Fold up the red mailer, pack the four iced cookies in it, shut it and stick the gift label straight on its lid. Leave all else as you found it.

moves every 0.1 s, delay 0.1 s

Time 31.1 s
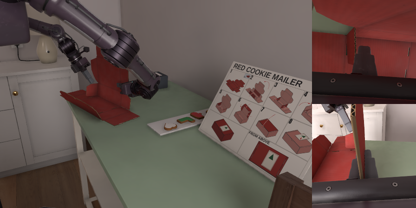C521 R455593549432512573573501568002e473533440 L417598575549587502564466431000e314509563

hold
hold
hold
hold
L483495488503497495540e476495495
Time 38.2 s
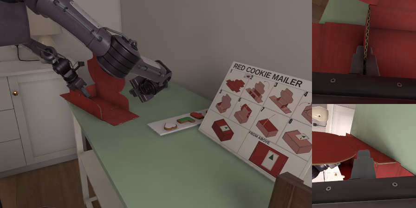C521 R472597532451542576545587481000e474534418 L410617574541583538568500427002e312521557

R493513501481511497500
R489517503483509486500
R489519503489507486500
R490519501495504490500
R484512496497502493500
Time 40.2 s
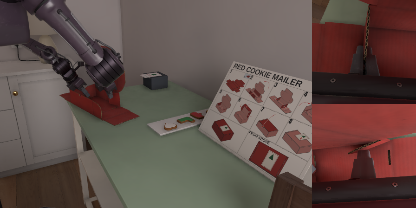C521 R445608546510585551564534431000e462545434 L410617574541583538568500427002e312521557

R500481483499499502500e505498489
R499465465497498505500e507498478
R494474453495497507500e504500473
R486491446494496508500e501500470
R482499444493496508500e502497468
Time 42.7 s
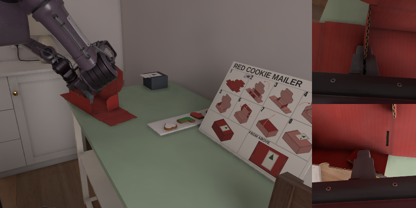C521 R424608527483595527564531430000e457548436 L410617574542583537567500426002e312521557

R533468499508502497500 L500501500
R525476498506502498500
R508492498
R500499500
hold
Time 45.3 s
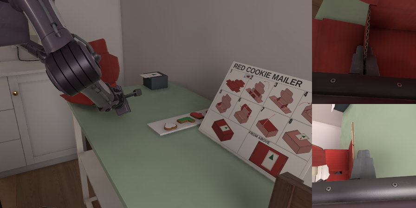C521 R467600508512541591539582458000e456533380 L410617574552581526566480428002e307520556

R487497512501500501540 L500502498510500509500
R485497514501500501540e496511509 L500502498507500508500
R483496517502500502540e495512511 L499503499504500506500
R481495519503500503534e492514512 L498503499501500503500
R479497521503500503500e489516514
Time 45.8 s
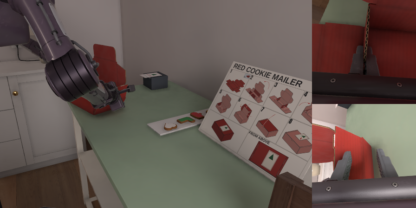C521 R460598516512539591537583459051e454538384 L410616574542582539568500427002e312521557

R477499523503500503500e487518517
R476501524
R476503523499500499500
R479506520492500492500
R484510516484499485495
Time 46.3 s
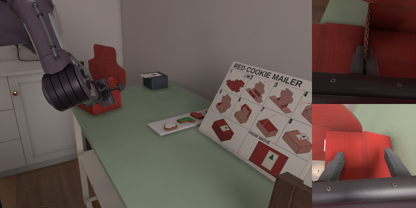C521 R448598529511536593534586462070e447547393 L410616574542582539568500427002e312521557

R489510512482499483500
R494509506484500486500
R497508503486500488500
R499508502487500488493e499506520
R500507502487500489500
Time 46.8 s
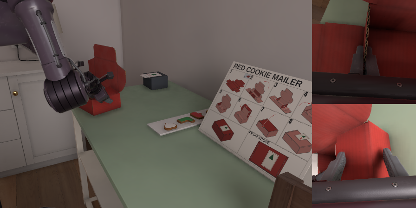C521 R443602535523557579554560441065e443553405 L410616574542582539568500427002e313521557

R499507503486499490500
R500508502486499490500
R500508502486499491485
R501508501485499491500
R500508501485499491500
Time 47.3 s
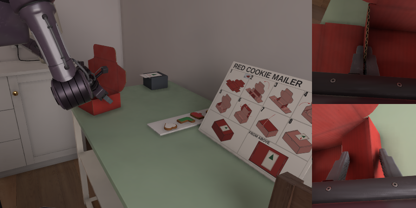C521 R443607536535570562564531430046e443555416 L410616575541582539568501427002e312521557

R501510501485499491500
R502511500486499491490
R505508497487500492500
R505505496488500493500
R509504493488500494500
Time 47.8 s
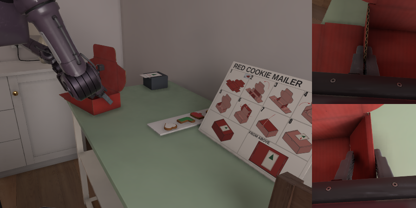C521 R444611536547578542568499427034e446554432 L409616575541582539568501427002e312521557

R510502491488501494466
R508501492491501495500
hold
R504505497498501500500
R501504500503501504500
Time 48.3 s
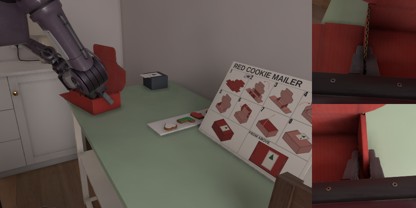C521 R447611533552579531568484428015e449552438 L410617575541583539568501427002e313521557

R501505500505502506500
R500504500506502507500
R501504500504502504500
hold
R501504499500501500500
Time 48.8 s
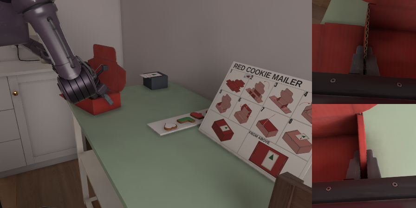C521 R447611534542581540569500427008e443556427 L410617575541583539568501427002e313521557

hold
R501504499500501500508
R501506499
R501510499
R501513499
R501517499
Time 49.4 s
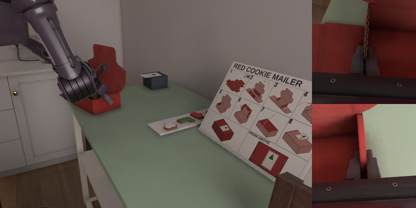C521 R447611534543581540568500427009e443556428 L410617575541583539568501427002e313521557

R501515500501501501508
R501513499e498501500
R501511499
R501510499500500499508
hold
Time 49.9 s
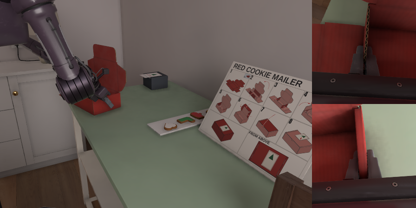C521 R447615534542582539568501426010e441556428 L410617575541583539568501427002e313521557

hold
R500506499502500499490 L501500498
R499504499 L501498498500501501520
hold
R499503499
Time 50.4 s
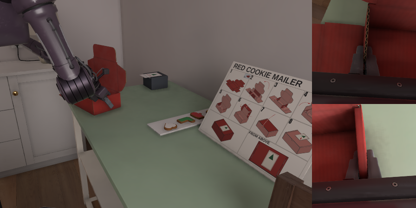C521 R447615534542582539568500427010e441556428 L410617575540583539568501427002e313521557

hold
L500498499
L500498499
L499495498
L492476493
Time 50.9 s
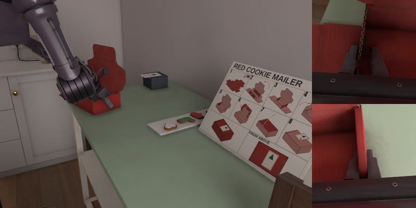C521 R446615534541582539568500427009e442556428 L410616574540583538568501426022e313521557

L482458487498500499489
L468460486491500499500e463470500
L456471487484501499500
L448480489480502498500
L448487490477502498485
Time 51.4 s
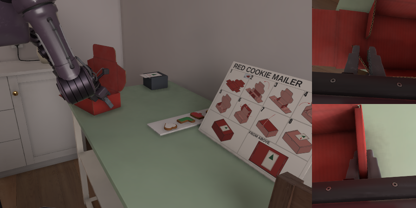C521 R446615534541582539568500427009e442556428 L393599568542588524567488427011e296509557

L468495495476504502500
L491503499478506506500
R501504500 L502510500482505507500
L503515499488504506500
L500522496494503506500
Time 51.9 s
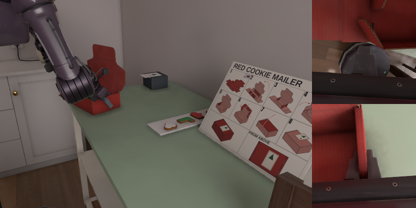C521 R446615534541582539568500427009e441556428 L383599567536592486563465431000e292503556

L502526495498502505500
L518517499499501506500e533513511
L534505502499501507500
L536499498500501504500
L528499490
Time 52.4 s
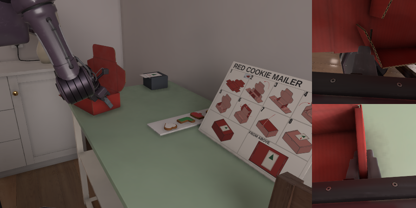C521 R446615534541582539568500427009e441556428 L392608566525595480565468430000e308510561

L520499485
L516499480
L510499477
L505499477500500500500
L500500480
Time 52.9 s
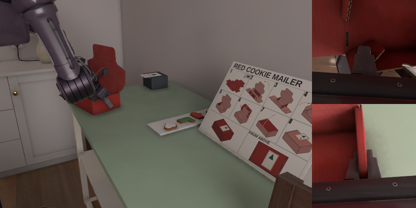C521 R446615534541582539568500427009e441556428 L401608557525595481565469430000e315514562

L498500484
L498500491
L499497498500500499500
L500482515501499496500
L501467531503498493500
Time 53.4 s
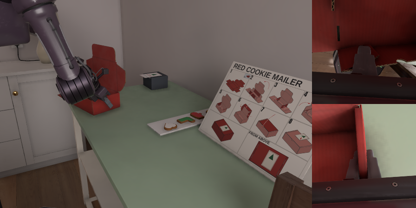C521 R446615534541582540569501428009e441556427 L400607553526595481564468430000e314514561

L501475524502498494500
L501492508
hold
hold
hold
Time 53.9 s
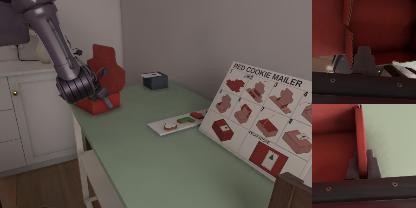C521 R446615534541582539568500427009e441556428 L401598561533593484564466431000e309510561

hold
hold
L500500500
hold
hold
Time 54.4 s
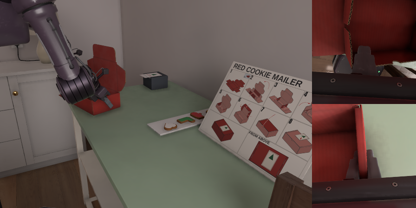C521 R446615534541582539568500427009e441556428 L401599561533593484564466431000e309510561

L500499499
hold
L494497509500497493500
L483493528499493482500e457486487
L473490542499489475500
L471489547499488472500
L472492548499488472500
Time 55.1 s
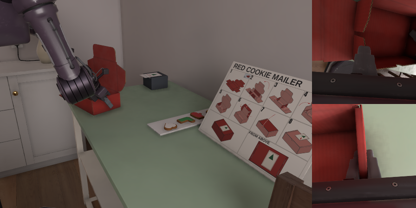C521 R446615534541582539568500427009e441556428 L394596572554583487561451438000e294505556

L474498549498487474500
R502503499505501501500 L475504550497487475500
R502503498510501505500 L476508552496486476500
R503503498514501509500 L482512537497489482500
R503503498516500511500 L494515512499495492500
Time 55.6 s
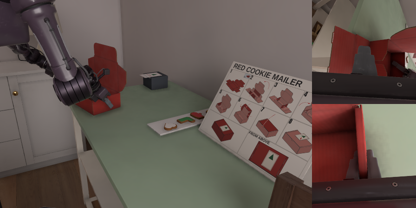C521 R446615534538582543568507427009e439557424 L381596601588547502543422455000e287509550

R503503498514501509500 L508512493500498498500
R502503498508501504500 L518505481
R501503500501500497500 L518498480
R500503501495500491500 L513491485
R499503501492500488500 L510491489500500500540e498493502
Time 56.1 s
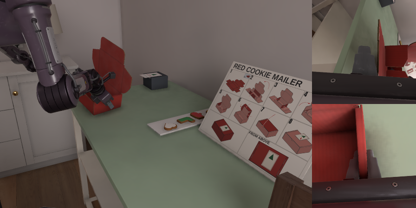C521 R447615533527580554565526429009e434558415 L384601598591541505539418458000e288515549

R499504501491500488500 L511496488500500500540
R500504500492500490500 L513498486500500500540
R500503500495500491500 L514497484499500499540
R501503499498500494500 L516496482498500498540
L519495479497500497540
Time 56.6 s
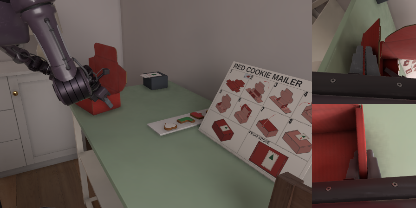C521 R446615534541582539568501427009e440557427 L390598592591540505539418459010e287514549

L521496477497500497540
L522499475497500497531
L523501475
L523502475501501501500
L521505478507501507500
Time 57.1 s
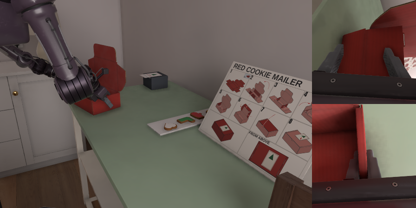C521 R446615534542582539568500427009e440556428 L402597579593536504535414463070e289518548

L517509482515500514500e507499506
R501503499 L512511486518500517495
L507509492516500516500
L504507496513500513500
L503507498512500512500
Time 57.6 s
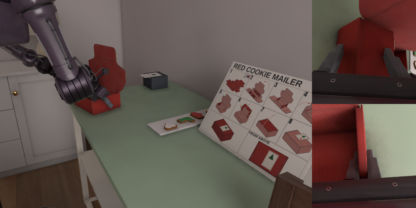C521 R446615534542582538568500426009e440556428 L410602571583553515552435444070e292519550

L503508498512501513493
L503508498511501514500
L502507499511501514500
L503507499510501514500
L502508500510501514486
